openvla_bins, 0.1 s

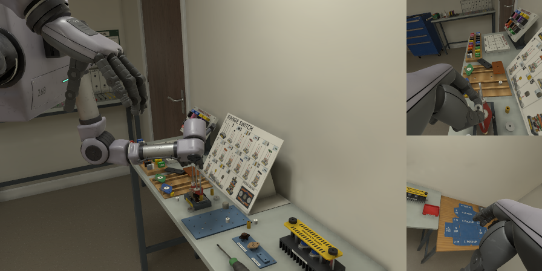R -156 -50 617, 4 94 33, 99 0 -12, 96, tips 15 -12 123, 26 105 124, 5 106 125, -16 106 122, -40 102 103. L -19 109 1437, 37 76 54, 70 16 -70, 1, tips 15 -34 125, 21 -56 126, 5 -43 67, -12 -41 60, -27 -39 54. Base. Camera 752, -4 -94 -33

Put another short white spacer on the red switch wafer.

128 128 128 128 128 128 255 128 128 128 128 128 128 128 128 128 128 128 128 128 128 128 129 130 129 129 128 128 1 128 128 128 128 128 128 128 128 128 128 128 128 128 128 128 128 128 128
